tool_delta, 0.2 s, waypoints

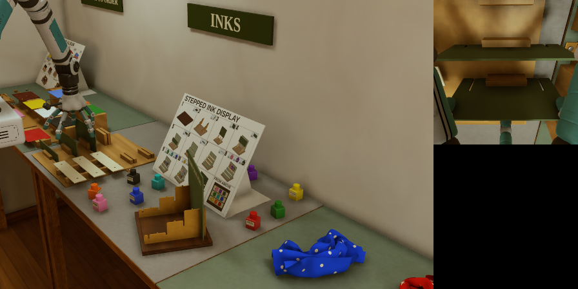R -546 669 1751, 2 100 1, 28 -2 96, 158, tips 0 -118 127, 110 -36 130, 53 72 147, -34 46 147, -85 -28 146. Base. Camera 1617, 0 38 92, 100 0 0

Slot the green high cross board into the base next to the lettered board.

R500500500500500501492t500500499i501500499m499500500r510486501l500500500 B500500500
